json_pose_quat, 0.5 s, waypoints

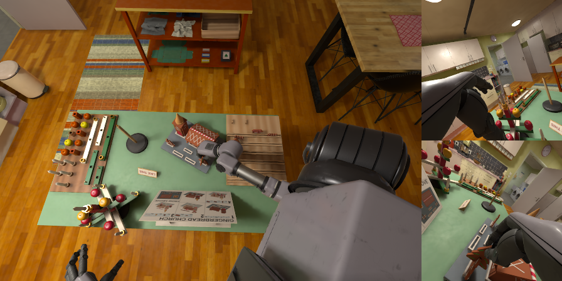R 351 -236 133, 11 11 -99, 99 10 12, 1, tips 15 39 124, 21 56 125, 5 54 125, -12 42 56, -28 39 51. L 394 238 394, 50 -28 -82, -87 -9 -49, 96, tips 15 12 123, 26 -105 124, 5 -106 125, -16 -106 122, -40 -102 103. Base. Head -59 69. Camera 189 -48 1001, 19 -31 -93, -85 -52 0
{"right": {"position": [0.351, -0.236, 0.133], "rotation": [0.006, 0.668, 0.741, 0.077], "gripper": 0.001, "thumb": [0.015, 0.039, 0.124], "index": [0.021, 0.056, 0.125], "middle": [0.005, 0.054, 0.125], "ring": [-0.012, 0.042, 0.056], "little": [-0.028, 0.039, 0.051]}, "left": {"position": [0.394, 0.238, 0.394], "rotation": [0.078, -0.681, 0.669, -0.287], "gripper": 0.096, "thumb": [0.015, 0.012, 0.123], "index": [0.026, -0.105, 0.124], "middle": [0.005, -0.106, 0.125], "ring": [-0.016, -0.106, 0.122], "little": [-0.040, -0.102, 0.103]}, "base": [0.000, 0.000, 0.000], "head": [-1.023, 1.202]}

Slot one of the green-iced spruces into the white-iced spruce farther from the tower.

{"right": {"position": [0.351, -0.236, 0.115], "rotation": [0.008, 0.668, 0.741, 0.076], "gripper": 0.000, "thumb": [0.016, 0.050, 0.120], "index": [0.021, 0.050, 0.123], "middle": [0.005, 0.048, 0.122], "ring": [-0.011, 0.041, 0.057], "little": [-0.027, 0.039, 0.051]}, "left": {"rotation": [0.078, -0.681, 0.671, -0.283]}, "head": [-1.021, 1.201]}
